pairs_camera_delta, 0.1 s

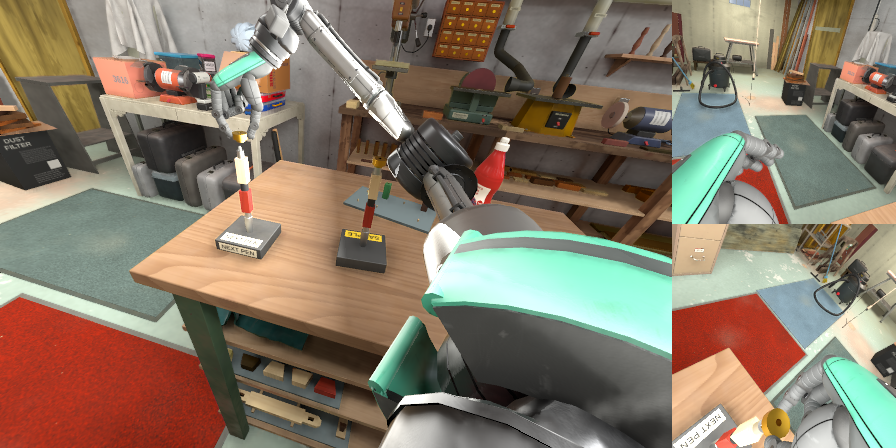R -188 -180 484, -9 83 55, -99 -1 -14, 12, tips 15 28 124, 16 66 125, 6 45 63, -10 42 56, -22 42 51. L -351 -18 122, 4 13 99, 93 35 -9, 96, tips 15 12 123, 21 -106 124, 4 -106 125, -13 -107 122, -28 -104 102. Base. Head -52 30. Camera 1321, 9 -82 -56

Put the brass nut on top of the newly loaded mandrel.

R: position x=-3 y=+2 z=+0 rotation rx=+0.0 ry=-0.1 rz=+0.3 grip=-12 thumb thumb_x=+1 thumb_y=+7 thumb_z=-2 index index_x=+1 index_y=-6 index_z=-1 middle middle_x=+0 middle_y=+0 middle_z=+0 ring ring_x=+0 ring_y=+0 ring_z=+0 little little_x=+0 little_y=+0 little_z=+0 | L: position x=+1 y=+0 z=+0 | base forward=+0 left=+0 turn_left=+0.0 | head pan=+0.1 tilt=+0.0
